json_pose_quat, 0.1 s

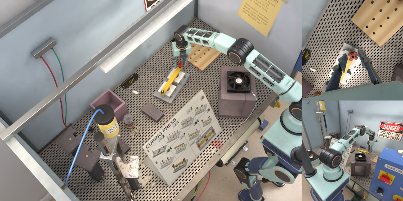R 732 41 108, 9 0 -100, -56 -83 -5, 43. Base. Camera -115 907 1746, 42 -30 -86, -70 -71 -9
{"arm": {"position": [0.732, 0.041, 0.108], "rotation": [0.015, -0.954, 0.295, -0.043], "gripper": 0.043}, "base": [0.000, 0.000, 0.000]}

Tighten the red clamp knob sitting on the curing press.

{"arm": {"gripper": 0.006}}
